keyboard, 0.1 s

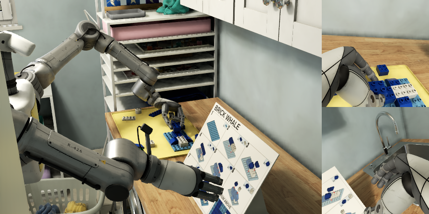R 90 552 902, 53 57 63, 76 0 -65, 49, tips 13 18 134, 25 83 135, 7 84 136, -11 84 131. L 39 737 1661, 19 71 -68, -96 0 -27, 15, tips 15 -29 134, 16 -71 135, 7 -48 68, -11 -47 60. Base. Camera 796, -1 36 93, 100 4 0

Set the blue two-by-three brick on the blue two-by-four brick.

R> x1 L> f1 x15
